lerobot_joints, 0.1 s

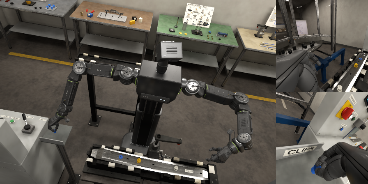R joints 72 95 -120 87 19 -25 114, 344 -656 57, 14 0 -99, 57 -82 8, 2, tips 13 31 104, 20 45 105, 6 46 105, -8 34 52, -18 33 47. L joints 57 88 -55 100 141 -57 -18, 458 328 343, -14 -64 -76, -90 40 -17, 41, tips 13 -3 98, 13 -76 99, 5 -37 62, -8 -33 55, -18 -33 50. Torso joints 940. Base. Camera 978 -84 1287, -68 -3 -73, -16 98 11
{"right_j1.pos": 71.8, "right_j2.pos": 95.0, "right_j3.pos": -119.9, "right_j4.pos": 87.3, "right_j5.pos": 19.2, "right_j6.pos": -24.6, "right_j7.pos": 113.7, "right_grip.pos": 3, "right_thumb_x.pos": 13.1, "right_thumb_y.pos": 30.8, "right_thumb_z.pos": 104.2, "right_index_x.pos": 20.1, "right_index_y.pos": 44.9, "right_index_z.pos": 105.2, "right_middle_x.pos": 5.6, "right_middle_y.pos": 46.0, "right_middle_z.pos": 105.0, "right_ring_x.pos": -8.3, "right_ring_y.pos": 33.7, "right_ring_z.pos": 52.3, "right_little_x.pos": -17.5, "right_little_y.pos": 33.0, "right_little_z.pos": 47.4, "left_j1.pos": 56.6, "left_j2.pos": 88.1, "left_j3.pos": -55.1, "left_j4.pos": 99.6, "left_j5.pos": 140.9, "left_j6.pos": -56.6, "left_j7.pos": -18.4, "left_grip.pos": 50, "left_thumb_x.pos": 12.5, "left_thumb_y.pos": -3.1, "left_thumb_z.pos": 97.8, "left_index_x.pos": 12.5, "left_index_y.pos": -76.0, "left_index_z.pos": 98.8, "left_middle_x.pos": 5.3, "left_middle_y.pos": -36.6, "left_middle_z.pos": 62.4, "left_ring_x.pos": -8.2, "left_ring_y.pos": -33.4, "left_ring_z.pos": 55.2, "left_little_x.pos": -17.8, "left_little_y.pos": -33.0, "left_little_z.pos": 50.1, "t1.pos": 939.6, "forward.pos": 0.0, "left.pos": 0.0, "turn_left.pos": 0.0}

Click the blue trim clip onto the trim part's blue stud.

{"right_j1.pos": 71.7, "right_j2.pos": 97.1, "right_j3.pos": -116.9, "right_j4.pos": 89.0, "right_j5.pos": 23.8, "right_j6.pos": -25.5, "right_j7.pos": 107.5, "right_grip.pos": 0, "right_thumb_x.pos": 13.0, "right_thumb_y.pos": 36.2, "right_thumb_z.pos": 102.2, "right_index_x.pos": 19.1, "right_index_y.pos": 42.9, "right_index_z.pos": 104.0, "right_middle_x.pos": 5.3, "right_middle_y.pos": 43.4, "right_middle_z.pos": 103.4, "right_ring_x.pos": -8.3, "right_ring_y.pos": 34.7, "right_ring_z.pos": 50.3, "right_little_x.pos": -17.5, "right_little_y.pos": 34.0, "right_little_z.pos": 45.4, "left_j1.pos": 56.6, "left_j2.pos": 87.9, "left_j3.pos": -55.1, "left_j4.pos": 99.5, "left_j5.pos": 140.8, "left_j6.pos": -56.6, "left_j7.pos": -18.3, "left_grip.pos": 50, "left_thumb_x.pos": 12.1, "left_thumb_y.pos": -3.0, "left_thumb_z.pos": 97.9, "left_index_x.pos": 13.2, "left_index_y.pos": -75.8, "left_index_z.pos": 99.0, "left_middle_x.pos": 5.3, "left_middle_y.pos": -36.6, "left_middle_z.pos": 62.5, "left_ring_x.pos": -8.2, "left_ring_y.pos": -33.5, "left_ring_z.pos": 54.5, "left_little_x.pos": -17.4, "left_little_y.pos": -33.1, "left_little_z.pos": 49.6, "t1.pos": 939.5, "forward.pos": 0.0, "left.pos": 0.0, "turn_left.pos": 0.0}
